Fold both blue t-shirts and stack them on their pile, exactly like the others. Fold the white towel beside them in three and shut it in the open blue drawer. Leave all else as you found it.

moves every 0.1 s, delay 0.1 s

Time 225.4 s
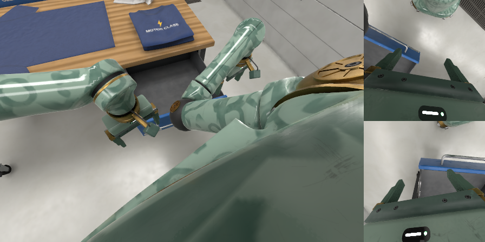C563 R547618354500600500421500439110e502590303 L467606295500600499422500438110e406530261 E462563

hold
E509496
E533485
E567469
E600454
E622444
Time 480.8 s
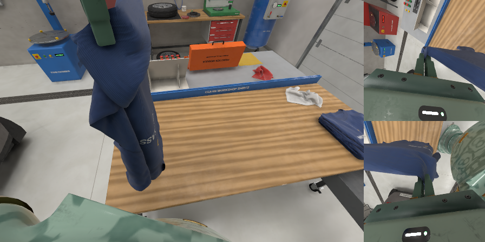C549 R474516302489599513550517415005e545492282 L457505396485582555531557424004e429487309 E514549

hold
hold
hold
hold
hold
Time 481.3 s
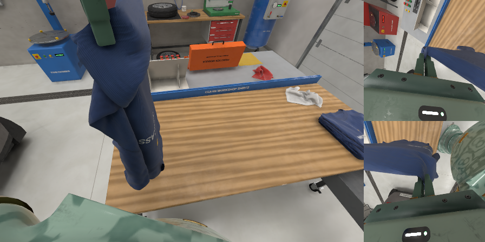C549 R474516302489599513550517415005e545492282 L457505396485582555531557424004e429487309 E514549

hold
hold
hold
hold
hold
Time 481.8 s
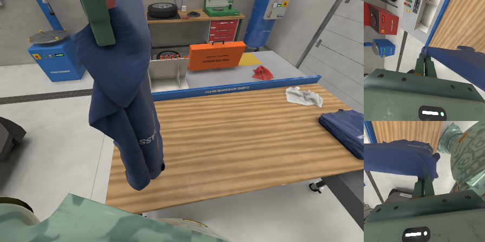C549 R474516302489599513550517415005e545492282 L457505396485582555531557424004e429487309 E514549

hold
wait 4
R505516500 L505516500
R510533501500501500500e516525519 L510533501501501501500
R512540503 L513541503
R514539503 L515539503
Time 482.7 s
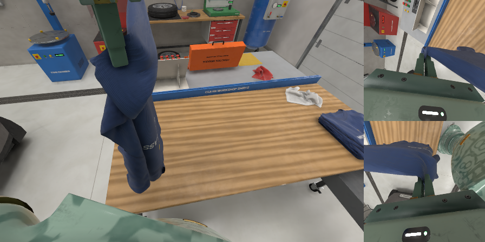C549 R477525303489598514550517415005e549497286 L459514396484582556530558424004e427489310 E514549

R521535503 L521535503501501499500
R528531503 L528531504502501497500
R532529504 L532529505502501497500
R533529505 L533529506502501497500
R532529505 L533529506502502497500
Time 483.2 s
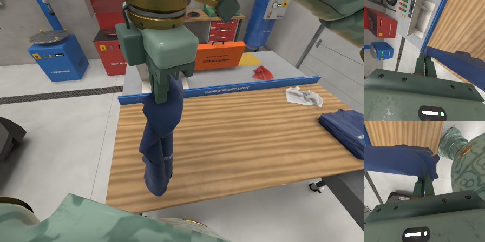C549 R490543306488598514550518415005e563511293 L473533398488581557531558425004e428497315 E514549

R532529504 L532529505502502497500
R531529504 L531529505502501497500
R532529504e531525497 L531529505502501497500
R532529504 L532529506502501497500
R532529504 L532529506503501498500
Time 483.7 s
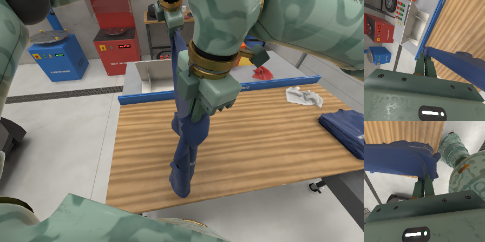C549 R507560309489598514550518415005e581524293 L490549402493580560533558426004e437506321 E514549

R532530505 L532529506503502498500
R531530504 L531528505502502497500
R531529504 L531528505502501497500
R531529504 L531529505503501497500
R532529505 L532530506503501497500
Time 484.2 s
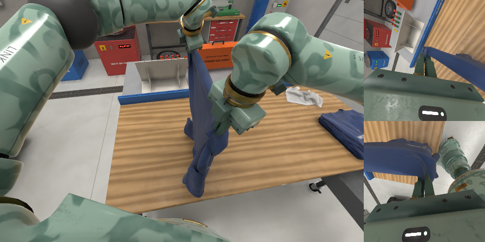C549 R525576312489598514550517415005e598536287 L507566405498578563534559427004e451517324 E514549

R529527505 L530527506502501497500
R518517502 L518516503
L505505500
R499499499500501500500
hold
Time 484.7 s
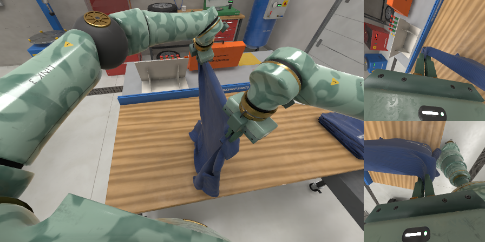C549 R534586314489598514550517415005e607543280 L517575407501577564535560428004e461526324 E514549

hold
R501499499
hold
hold
hold
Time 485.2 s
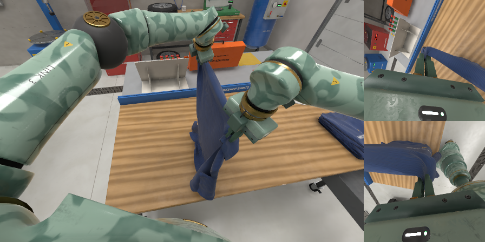C549 R534585314489598514549517415005e607543280 L517575406501577564535560428004e461526324 E514549

hold
hold
hold
hold
hold
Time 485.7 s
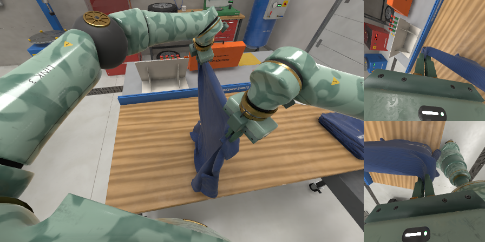C549 R534585314489598514549517415005e607543280 L517575406501577564535560428004e461526324 E514549

hold
hold
hold
hold
hold
